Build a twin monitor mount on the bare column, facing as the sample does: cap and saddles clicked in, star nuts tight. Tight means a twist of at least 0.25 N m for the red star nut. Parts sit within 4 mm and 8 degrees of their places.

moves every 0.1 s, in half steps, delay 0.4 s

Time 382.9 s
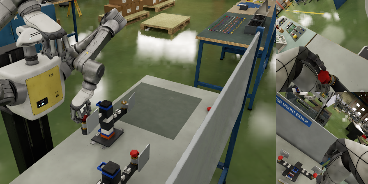C530 R439580440500600499586500449022t515524622i517578623m507547580r489543571e355590437 L440676500514598511577482562033t515474634i526425635m507424635r489456569e470588588

L499500506500610500500t502474492r500499497
L499500506500610498500t502474492r500499497e486538435
L499500506500610498500t501474492r500499497e479526440
L499500504501610496500t501474492r500499498
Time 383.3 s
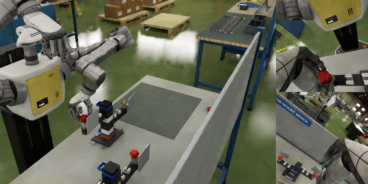C530 R439580440500600499586500449022t515524622i517578623m507547580r489543571e355590437 L440676500516599495595483476032t515474634i525425635m506425635r489456565e480609574

L501500504501610496500t501474492i499512497m500512496e475502457
L501500504500610498500t501474492r500498499e463462473
L499498504500608498500t501473492e469462485
L499498504499590498500t501473492e477468495
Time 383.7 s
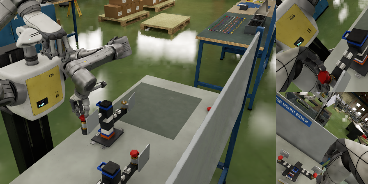C530 R439580440500600499586500449022t515524622i517578623m507547580r489543571e355590438 L440676500508598485555483419033t515474634i525426635m506425635r489455561e479615565

L501500502499566498500t501473492
L499500504499536498500t501473492e496494499
Lt501473491
Lt501473491
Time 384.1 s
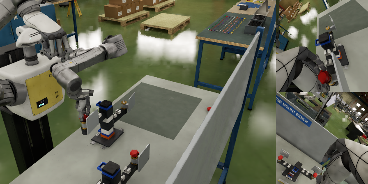C530 R439580440500600499586500449022t515524622i517578623m507547580r489543571e355590438 L440676500495599484479483404032t515474634i525426635m506425635r489453560e473611560

Lt501473491
Lt500479495i499509498m500509498
Lt500493499i500503499m500503499
L499498504498498500500t500501500i500499500m500499500
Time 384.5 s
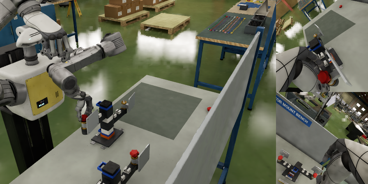C530 R439580440500600499586500449022t515524622i517578623m507547580r489543571e355590438 L440676500492599485458483411033t514474634i525426635m506425635r489453560e472608560

L497498503498496500500
L497500503498492501500i500499500m500499500
L497500503498480501500t500500499i500499500m500499500
L499498504496464501500t500502500i500497500m500497500
L497498503494442501500t499504500i500495500m500496500r500502503e502490511
L497498505491420502500i500495500r500503507
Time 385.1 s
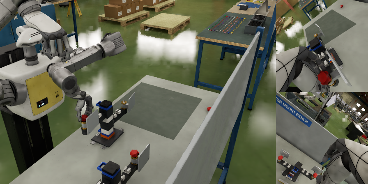C530 R439580440500600499586500449022t515524622i517578623m507547580r489543571e355590438 L440676501493598484461482410037t514477634i526424635m506424635r489453560e472608560

L495498505490404500500t500501500i500497500m501498500r500503507e505482524
L495500505490396498500r500501506
L493498503492392498500r500500504e501474531
L494498501495390497500r500500503
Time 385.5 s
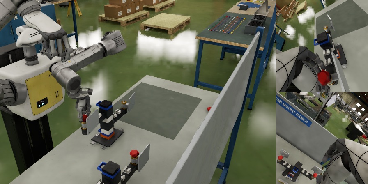C530 R439580440500600499586500449022t515524622i517578623m507547580r489543571e355590438 L440676500499598479493479403043t514480634i526420635m506420635r489454562e472607561

L496496499497390497500e493466531
L497498497498390500500r500500501
L499498498498390501500e504480538
L500498498497390503500
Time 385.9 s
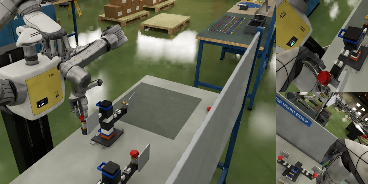C530 R439580440500600499586500449022t515524622i517578623m507547580r489543571e355590437 L439676501521596481571472435045t514480634i526418635m507419635r489456570e472600569

L502496499496392507500e506482545
L502496499496392509500
L502498500494392509500e461440542
L502498500490394508500e427416532
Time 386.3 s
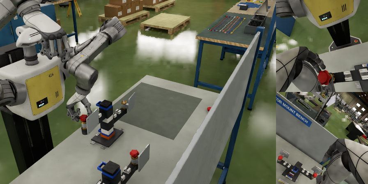C530 R439580440500600499586500449022t515524622i517578623m507547580r489543571e355590437 L439676500529596500596471499045t514480634i526418635m507419635r489456571e471595574

L501496502488410506500
L501496504491436502500e432444509
L501498504496466501500
hold
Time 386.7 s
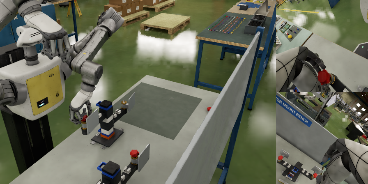C530 R440580440500600499586500449022t515524622i517578623m507547580r489543571e355590437 L440676500515597517567477571045t514480634i526418635m507419635r489456571e467585584

L503500503498498500500
hold
hold
L495498505t500499500i500501500m500501500
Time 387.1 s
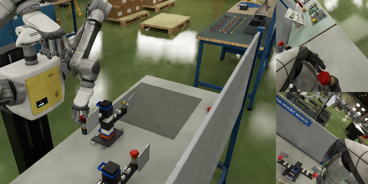C530 R439580440500600499586500449022t515524622i517578623m507547580r489543571e355590437 L439676500506598517533482593045t514480634i526418635m507419635r489456571e453573587

L497500505500502500500t501496500i500504500m500504500
L499500504500506500500
L500498502500508500500t501496500i500504500m500504500
L500498502500520500500t501497500i500504500m500504500
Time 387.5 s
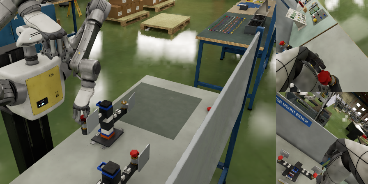C530 R439580440500600499586500449022t515524622i517578623m507547580r489543571e355590437 L440676500506599516533483593045t514480634i526418635m507419635r489456571e452572587

L497498503500536500500t500501500i500504500m500499500
L499500504500558500500i500504500m500499500e588576502
L499500504500578500500i500501500
L499500506500594500500t501489498i499504499m500506499r500500499e586606475
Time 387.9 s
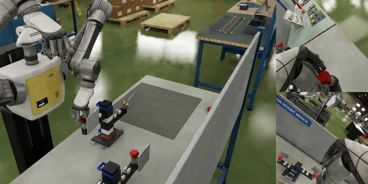C530 R439580440500600499586500449022t515524622i517578623m507547580r489543571e355590437 L439676500507598516541483590036t514476634i526424635m507423635r489456571e456575588

L499500506500606502500t502478495i498509498m499511497r500500497e565600458
L497500505501610502500t503471492i498514496m499514495
L497500505502610500500t502473492r500500497e521576435
L497500505502610500500t502473492i499515496m500514496r500500497
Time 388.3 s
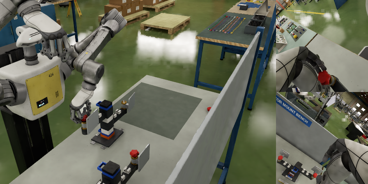C530 R439580440500600499586500449022t515524622i517578623m507547580r489543571e355590437 L439676500515598509582482555036t514476634i526425635m507423635r489456571e474593586

L499498506502610500500t502473492m500513496r500500497e493546431
L499498506500610498500t502472492r500500497
L499500506500612498500t502472491i498513496r500499497e483528443
L501500506500612498500t502472491r500499497
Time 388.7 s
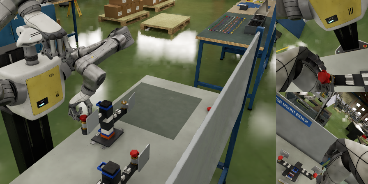C530 R439580440500600499586500449022t515524622i517578623m507547580r489543571e355590437 L440676500517598497598483487032t515474634i526426635m506425635r489456567e480606578

L499500504500610498500t502472491r500499497e475504457
L499498504500610498500t502472492e461462473
L499498504500606498500t502472492r500499498e469462485
L499498504500590498500t502472491r499498499e477468493
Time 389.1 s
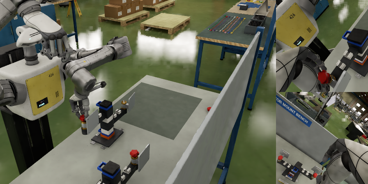C530 R439580440500600499586500449022t515524622i517578623m507547580r489543571e355590437 L440676501507598484547482414032t514475634i526427635m506425635r489455563e478616563

L500500502500568498500t502472491e486480497
L499500504499538498500t502472491
L497498503t502472491
Lt502472491
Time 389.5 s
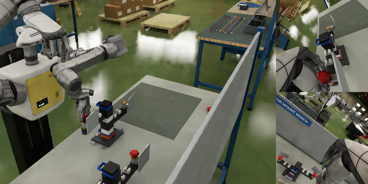C530 R439580440500600499586500449022t515524622i517578623m507547580r489543571e355590438 L440676501496598483482483403032t514475634i526427635m506425635r489454560e473611560

Lt502472491
Lt501479494i498510498m500510497
Lt500493498i499503499m500503499
Lt500501500i500499500m500499500
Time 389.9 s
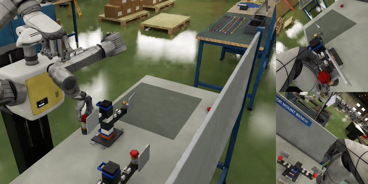C530 R439580440500600499586500449022t515524622i517578623m507547580r489543571e355590438 L440676500493599485459483410032t514474634i526427635m506425635r488453560e472608560

L499500504498496500500
L497500503498492501500
L497498503498480501500t500500499i500499500m500499500
L499498506496464501500t500502500i500497500m500497500
L497498505494442501500t499505500i500495500m500495500r500502503e502490511
L497498505491422502500t499504500i499495500m500497500r501503507
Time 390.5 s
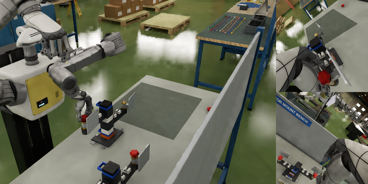C530 R439580440500600499586500449022t515524622i517578623m507547580r489543571e355590438 L440676501493598484462482409036t514477634i527424635m507424635r488453560e472608560

L495498503490406500500t500502500i499497500m500498500r501503507e505482524
L495500503490396498500t500499500r500501506e501476529
L495498503492392498500r500500504
L494496501495390497500r500500503e499472533
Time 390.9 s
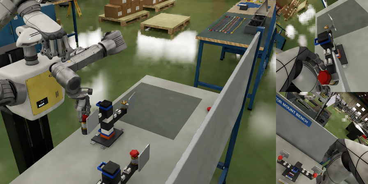C530 R439580440500600499586500449022t515524622i517578623m507547580r489543571e355590437 L439676501499598479494479402043t514480634i527420635m507420635r489454562e472607561

L496498499497390497500e491464531
L497498497498392500500e490462533
L499496498498392501500r500500501e504480536
L500496498499390504500
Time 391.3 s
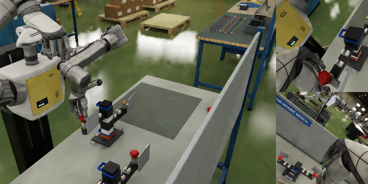C530 R439580440500600499586500449022t515524622i517578623m507547580r489543571e355590438 L439676501521596482571472436045t514480634i526418635m507419635r489456570e472600569

L502498499496392507500e508486545
L502498499494392509500
L502498500492392508500e459438542
L502498500492396508500e423414529
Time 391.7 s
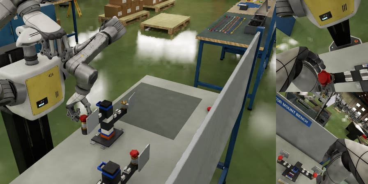C530 R439580440500600499586500449022t515524622i517578623m507547580r489543571e355590437 L439676500529596501596471499045t514480634i526418635m507419635r489456571e471594574

L501496502490412506500e422424519
L503496505491434502500
L503498505494464501500
hold
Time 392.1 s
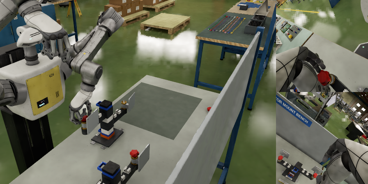C530 R440580440500600499586500449022t515524622i517578623m507547580r489543571e355590438 L439676500515597517567478571045t514480634i526418635m507419635r489456571e467585584

hold
hold
hold
hold
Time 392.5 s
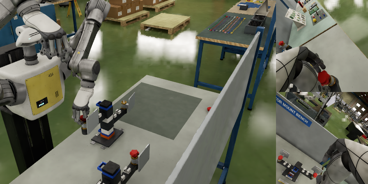C530 R439580440500600499586500449022t515524622i517578623m507547580r489543571e355590437 L439676500505599516533483593045t514480634i526418635m507419635r489456571e451572586

Lt500497500i500503500m500503500
L499500504500502500500t501496500i500504500m500505500
L500500502500504500500t501496500i500504500
L500498502500508500500t501496500i500504500m500505500
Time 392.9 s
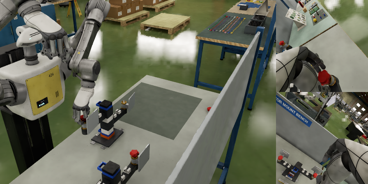C530 R439580440500600499586500449022t515524622i517578623m507547580r489543571e355590437 L439676500506599516533483593045t514480634i526418635m507419635r489456571e451571586

L499498504500520500500t500501500i500504500m500505500
L499498504500536500500i500504500m501500500
L499500504500558500500i500504500m500499500
L499500506500578500500t501493499i500501500m500503499r500500499e602602495
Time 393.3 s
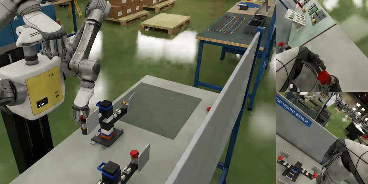C530 R439580440500600499586500449022t515524622i517578623m507547580r489543571e355590437 L439676500506598516536483592037t514476634i526423635m507423635r489456571e453573587

L499500506500594502500t501482496i499507498m499509497r500500497e586606475
L497500505501604502500t502473493i498512496m500514495
L496500507502608500500t502473492i498514496m500514495r500500497e544592444
L496500507502610500500t502473492i498514496m500514495r500500497e519572435
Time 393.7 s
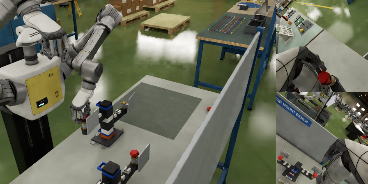C530 R439580440500600499586500449022t515524622i517578623m507547580r489543571e355590437 L439676500513598512570482569036t514477634i526425636m507424635r489456571e470588588

L496500507502610500500t502474492r500500497e506558431
L499500506502610500500t502473492r500500497e495548433
L501500506500608498500t502473492r500499497
L501498506500608498500t502473492r500499497e483530443
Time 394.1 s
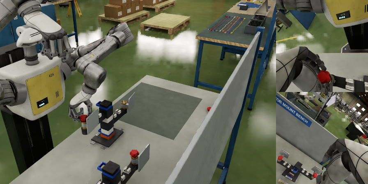C530 R439580439500600499586500449022t515524622i517578623m507547580r489543571e355590437 L439676500517598499598482497032t515474634i526426635m507426635r489456567e480606578

L501498506500608498500t502473492r500499497
L501500504500610498500t502473492i498513497e475500459
L501500504500610498500t502473492r500499498e462462471
L501498504500604498500t502473492e469462483
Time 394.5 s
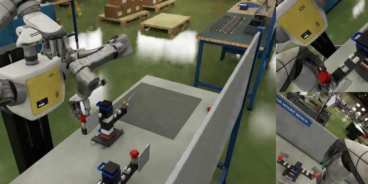C530 R439580440500600499586500449022t515524622i517578623m507547580r489543571e355590438 L440676500511598486565483426032t515474634i526426635m506426635r489455563e479615565

L500498502499588498500t502472492m500513496r500499499e477468493
L500500502499566498500t502472492e486480499
L499498504499536498500t501473492
Lt501473491
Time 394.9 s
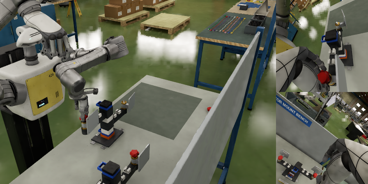C530 R439580440500600499586500449022t515524622i517578623m507547580r489543571e355590437 L440676501497599483490483402032t514474634i526426635m506426635r489454561e473611560

Lt501472491
Lt501472491
Lt501479495i498510498m500510497
Lt500493498i499503499m500503499
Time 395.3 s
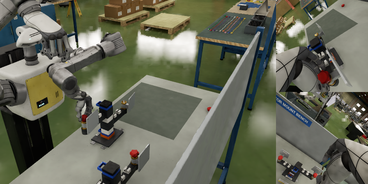C530 R439580440500600499586500449022t515524622i517578623m507547580r489543571e355590438 L440676501493599485460483410032t514474634i526426635m507426635r489454560e471608559

L499500504500498502500t500501500i500499500m500499500
L499500504500496502500
L497498503498492500500i500499500m500499500
L497498503496480499500t500500499i500499500m500499500
L497498503496464501500t500502500i500497500m500497500
L497498503493442503500t499504500i500495500m500495500r500501503e504492511
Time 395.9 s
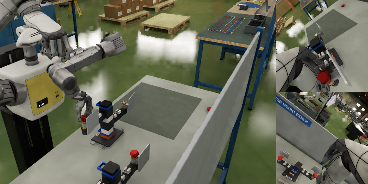C530 R439580440500600499586500449022t515524622i517578623m507547580r489543571e355590438 L440676501493599485461483410034t514476634i526425635m507425635r489454560e471608560

L497498505489422502500r500502506
L497498505490406500500t500502500i499498500r500503507e504480526
L495500505490396498500r500501506
L494498501493394496500t500499500r500500505e501474531
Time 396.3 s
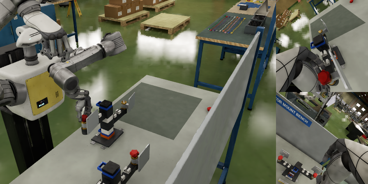C530 R439580440500600499586500449022t515524622i517578623m507547580r489543571e355590438 L439676501496598481481481404039t514478634i526422635m507422635r489454560e472607561

L494498501495392497500e497470530
L496496499496390499500r500500502e495468532
L497496497498392500500
L499498498498392501500e504482536
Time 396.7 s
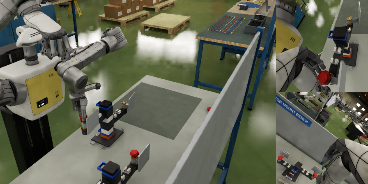C530 R439580440500600499586500449022t515524622i517578623m507547580r489543571e355590437 L439677501514596477549473417045t514480634i525419635m507419635r489457568e472601567

L500498498499392504500
L502498499496392507500e506482545
L502498499494392509500
L502498500492392508500e459438542
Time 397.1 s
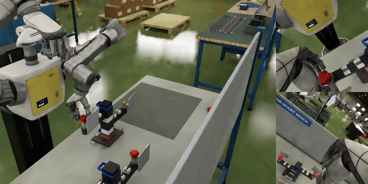C530 R439580440500600499586500449022t515524622i517578623m507547580r489543571e355590438 L439676500529596495593471480044t514480634i525419635m507419635r489456571e471595575

L502496500492396508500e423414529
L501496502490412506500e420424518
L503496505491434502500
L503498505494464501500
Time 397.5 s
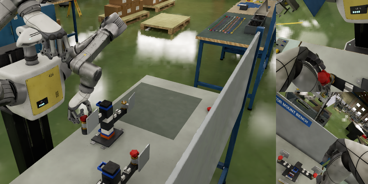C530 R439580440500600499586500449022t515524622i517578623m507547580r489543571e355590437 L439677500520597514579476556044t514479634i525419635m507419635r489456571e467585584

hold
hold
hold
hold
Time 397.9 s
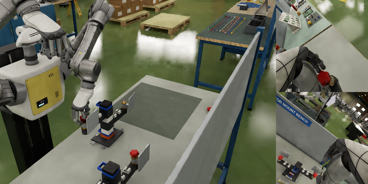C530 R439580440500600499586500449022t515524622i517578623m507547580r489543571e355590437 L439676500506598517535482592044t514479634i525419635m507419635r489456571e451572586

hold
Lt500497500i500503500m500503500
L500500502500502500500t501495500i500505500m500505500
L500500502500504500500
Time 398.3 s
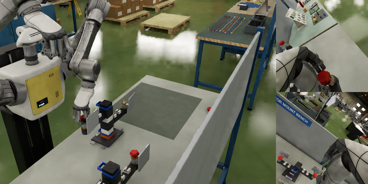C530 R439580440500600499586500449022t515524622i517578623m507547580r489543571e355590437 L440676500506599516533483593044t514479634i525419635m507419635r489456571e450571586

L499500504500508500500t501496500i500505500m500505500
L499498504500520500500t500501500i500505500m500505500
L499498504500534500500t500497499i500502499m500502499
L499500506500556500500t501485496i499506498m500506497r500500498
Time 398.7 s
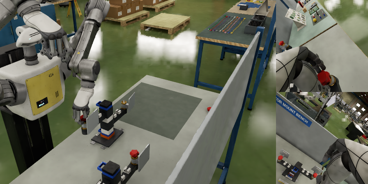C530 R439580440500600499586500449022t515524622i517578623m507547580r489543571e355590437 L439676500506598516534483592037t514476634i525423635m507423635r489456571e451572586

L497500505500576500500t502474493i499510497m500510496r500500497e604600495
L497498505500592502500t502476494r500500497e589606478
L497498505501602502500t502475493i499512497m500512496r500500497
L497498505502606500500t502474493i498513497m500513496r500500497e544590444
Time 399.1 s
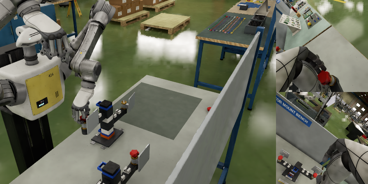C530 R439580440500600499586500449022t515524622i517578623m507547580r489543571e355590437 L439676500510598515552482584035t514476634i526425635m507425635r489456571e465582588

L497500505502606500500t502474492r500500497e519570437
L496500507502606500500t502475492r500499497
L498498508500606500500t502474492r500499497e495548433
L499500506500606498500t502474492r500499497e486534435
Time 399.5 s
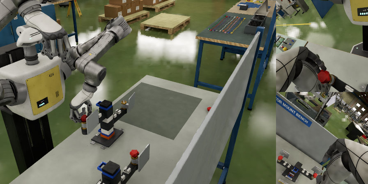C530 R439580440500600499586500449022t515524622i517578623m507547580r489543571e355590437 L440676500517598505594483529032t515473634i526425635m507425635r489456567e480603581

L499500506500606498500t502474492r500499497e481528438
L501498506500606498500t502474492
L501500504500606498500t502474492r500499499e479514456
L501500504501608496500t502474492r500499499e464470469
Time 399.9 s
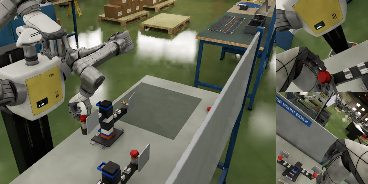C530 R439580440500600499586500449022t515524622i517578623m507547580r489543571e355590438 L440676500514599491586483453032t515474634i526425635m507425635r489455563e480613569

L501498504499604496500t502474492e465458482
L499498504500586498500t502474492e482480490
L501498504500564498500t502473492e484478496
L501500502498536500500t502474492
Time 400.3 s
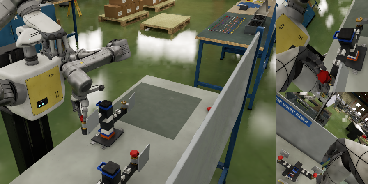C530 R439580440500600499586500449022t515524622i517578623m507547580r489543571e355590438 L440677500505599484535483408032t515474634i526426635m507425635r489454561e477616561

Lt502473492e494488501
Lt502473492
L497498503t502473492
Lt501479495i499509498m500509497
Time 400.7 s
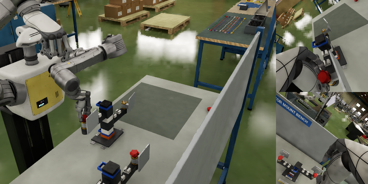C530 R439580440500600499586500449022t515524622i517578623m507547580r489543571e355590438 L440677501495599484472484406032t515474634i526426635m507426635r489454560e472610559

Lt500493499i499503499m500503499
L499498504498498500500t500501500i499500500m500499500
L499498504498496500500i500499500
L497498503498492500500i500499500m500499500
